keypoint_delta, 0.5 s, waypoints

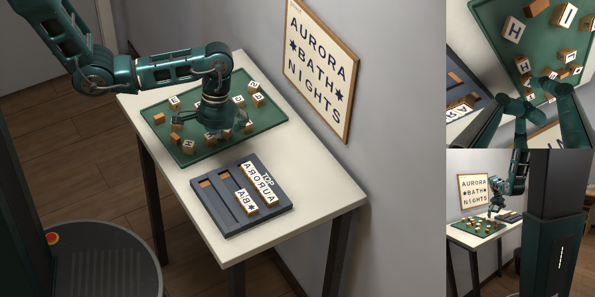R -26 1299 1221, 14 93 35, 32 -38 87, 40, tips 0 30 106, 24 14 153, -24 14 153. Base. Camera 1357, -2 74 67, 100 2 0

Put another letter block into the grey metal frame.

R494507518499501500510496503t500500500i500500501m500500500 B500500500
